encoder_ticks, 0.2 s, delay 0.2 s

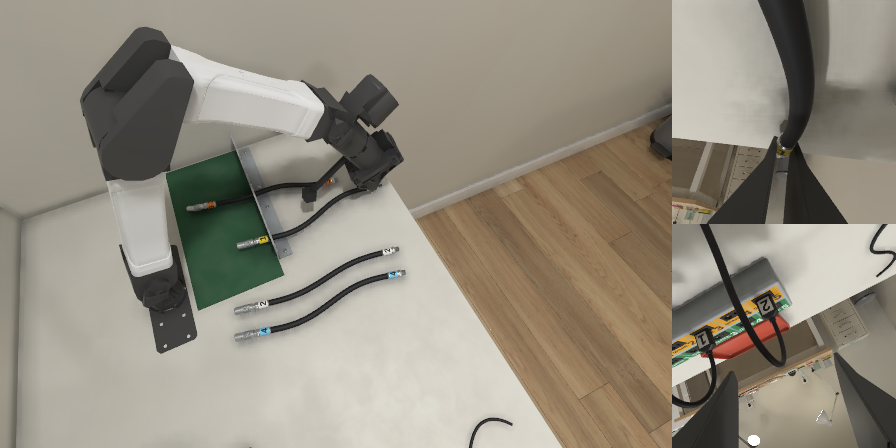R joints -8 -54 151 30 82 12, 286 -297 109, 80 4 -60, 14 96 25, 75. L joints -9 22 105 21 81 -14, 503 352 21, 55 -7 -84, 13 99 0, 11. Camera 277 -8 603, 18 46 -87, 91 -40 -2
1959,1431,3769,2388,2977,2179,75,1950,2300,3241,2283,2974,1892,11

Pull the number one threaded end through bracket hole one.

1959,1431,3769,2388,2977,2179,75,1977,2208,3338,2359,2979,1851,1
